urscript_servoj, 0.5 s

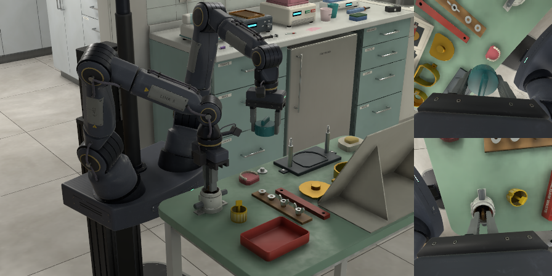R joints -15 22 13 103 -25 66 -40, 409 -98 934, 0 0 -100, 98 -19 0, 14. L joints -56 16 -43 94 -8 79 127, 410 153 1026, 0 0 -100, -93 -36 0, 61. Torso joints 426. Camera 1432 -1236 1742, -62 68 -40, 74 67 -1
servoj([-0.2569, 0.3904, 0.2192, 1.7992, -0.4342, 1.1583, -0.6982]) # right
rq_move(222) # right
servoj([-0.9787, 0.2867, -0.7453, 1.6370, -0.1471, 1.3788, 2.2173]) # left
rq_move(115) # left
set_torso([0.426])

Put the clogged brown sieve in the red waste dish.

servoj([-0.2620, 0.3776, 0.2241, 1.7804, -0.4253, 1.1897, -0.7033]) # right
rq_move(255) # right
rq_move(144) # left
